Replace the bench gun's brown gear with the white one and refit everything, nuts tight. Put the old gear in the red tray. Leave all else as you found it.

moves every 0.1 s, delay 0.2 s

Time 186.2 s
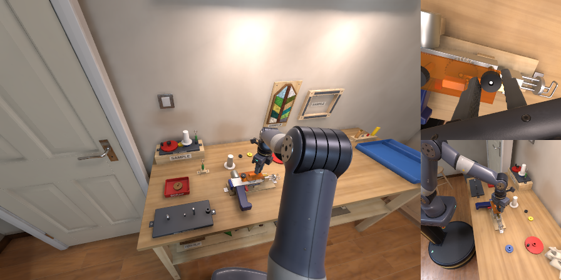C537 R566651377500600500558500582031e551551304

R500499499500441500500
R500499499500441500500
R500499499501442500500
R501499499501440500500
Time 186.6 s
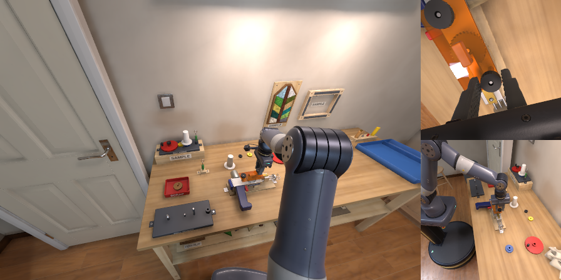C537 R566651377500600500473500596031e551551304

R501499499500441499500
R500499499500441499500
R500500499500441500500
R500499499500441500500
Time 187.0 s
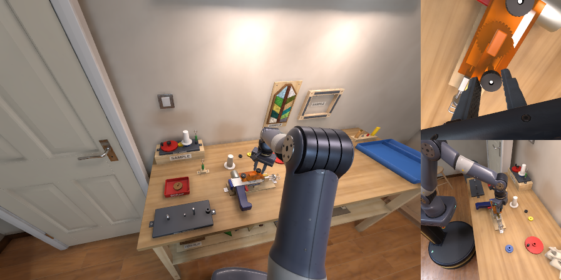C537 R566651377500600500408500539031e551551304

R500499500500441500500
R500499500501441500500
R501500499501441500500
R501499499500442500500
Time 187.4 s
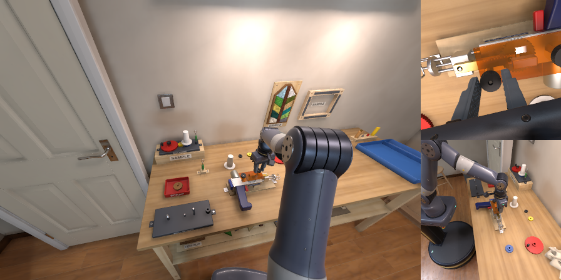C537 R566650377500600500413500451031e551551305

R500499499500445499469
R500499499501465500500
hold
R500499499500499500500
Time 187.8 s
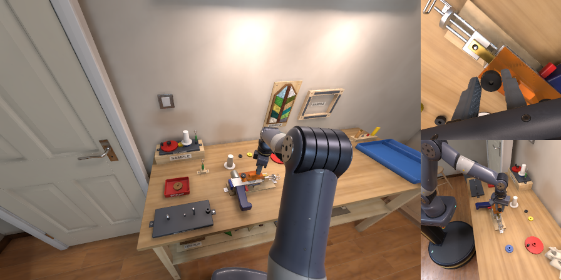C537 R566651377500600500476500403025e551551304

hold
hold
R500499499500521500500
R500499499500542500500
R500499499500549500500
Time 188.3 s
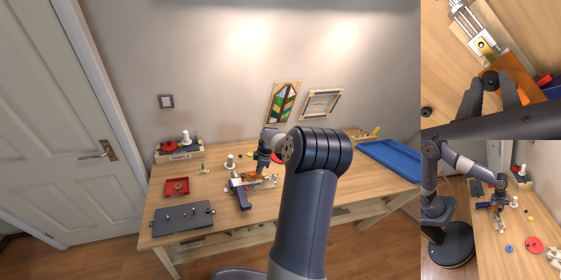C537 R566651377500600500476500403024e551551304

R500499499500550500500
R500499499500550500500
R500499499500549501500
R500499499500550501500
